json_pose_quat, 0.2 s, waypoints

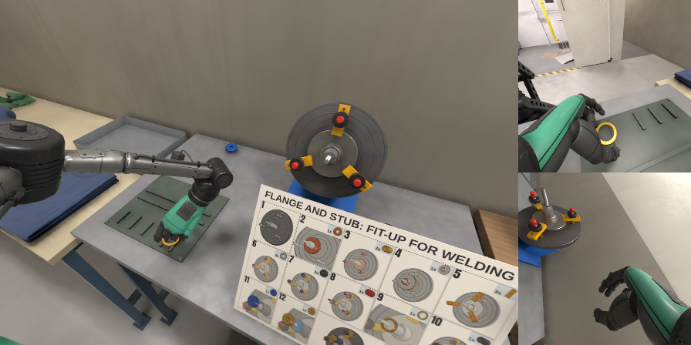R 467 -409 335, 71 -17 -68, 63 60 50, 30, tips 15 24 124, 24 69 125, 6 69 125, -10 40 66, -21 39 59. L 382 349 53, 11 52 -85, 98 -19 2, 44, tips 15 -6 124, 15 -87 125, 6 -43 74, -10 -40 66, -22 -39 60. Base. Head 14 40. Camera 94 21 566, 73 19 -66, 25 -97 -1
{"right": {"position": [0.467, -0.409, 0.335], "rotation": [0.385, 0.437, 0.807, 0.102], "gripper": 0.030, "thumb": [0.015, 0.024, 0.124], "index": [0.024, 0.069, 0.125], "middle": [0.006, 0.069, 0.125], "ring": [-0.010, 0.040, 0.066], "little": [-0.021, 0.039, 0.059]}, "left": {"position": [0.382, 0.349, 0.053], "rotation": [0.170, -0.739, -0.614, -0.219], "gripper": 0.044, "thumb": [0.015, -0.006, 0.124], "index": [0.015, -0.087, 0.125], "middle": [0.006, -0.043, 0.074], "ring": [-0.010, -0.040, 0.066], "little": [-0.022, -0.039, 0.060]}, "base": [0.000, 0.000, 0.000], "head": [0.248, 0.696]}

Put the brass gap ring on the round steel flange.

{"right": {"little": [-0.021, 0.039, 0.060]}, "left": {"position": [0.381, 0.349, 0.044], "rotation": [0.179, -0.744, -0.607, -0.215], "index": [0.015, -0.088, 0.125], "middle": [0.006, -0.044, 0.074], "ring": [-0.010, -0.040, 0.067], "little": [-0.021, -0.040, 0.060]}}
